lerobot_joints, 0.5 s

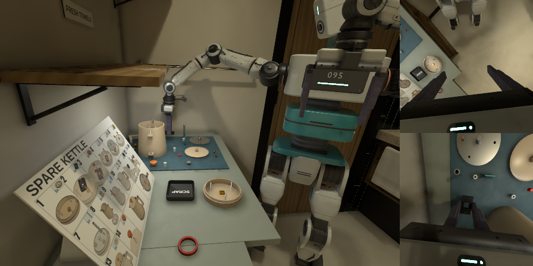R joints 33 112 -88 73 132 -50 10, 126 -744 861, 0 -1 -100, 90 44 -1, 33. L joints 110 3 -84 74 -72 102 -106, 439 -38 1137, 0 0 -100, 0 100 0, 128. Torso joints 394. Base. Camera 1043 -163 1261, -86 -36 -35, -40 91 5
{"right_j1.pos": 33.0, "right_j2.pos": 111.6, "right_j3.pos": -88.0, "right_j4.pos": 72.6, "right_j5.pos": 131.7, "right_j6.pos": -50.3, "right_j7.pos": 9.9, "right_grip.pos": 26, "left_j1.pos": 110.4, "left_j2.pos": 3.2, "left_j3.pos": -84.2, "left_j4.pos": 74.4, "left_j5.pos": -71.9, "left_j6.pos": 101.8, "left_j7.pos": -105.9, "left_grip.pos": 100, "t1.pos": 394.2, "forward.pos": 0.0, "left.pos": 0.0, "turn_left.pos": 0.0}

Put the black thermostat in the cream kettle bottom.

{"right_j1.pos": 21.1, "right_j2.pos": 117.8, "right_j3.pos": -69.0, "right_j4.pos": 96.5, "right_j5.pos": 119.7, "right_j6.pos": -46.4, "right_j7.pos": 35.5, "right_grip.pos": 18, "left_j1.pos": 110.4, "left_j2.pos": 3.2, "left_j3.pos": -84.2, "left_j4.pos": 74.3, "left_j5.pos": -71.9, "left_j6.pos": 101.8, "left_j7.pos": -105.9, "left_grip.pos": 100, "t1.pos": 393.8, "forward.pos": 0.0, "left.pos": 0.0, "turn_left.pos": 0.0}
